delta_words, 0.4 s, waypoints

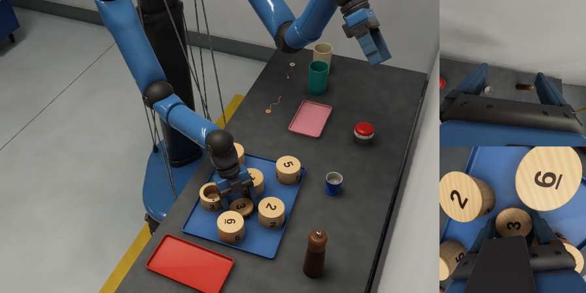R -8 1116 846, 23 94 -27, -93 12 -36, 74. L 348 696 962, 39 66 -64, -47 -45 -76, 94. Camera 1146, -5 71 70, 100 6 0

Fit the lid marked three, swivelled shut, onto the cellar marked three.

R left 1 up 23 away 1 tipaway 0 close 11 L right 0
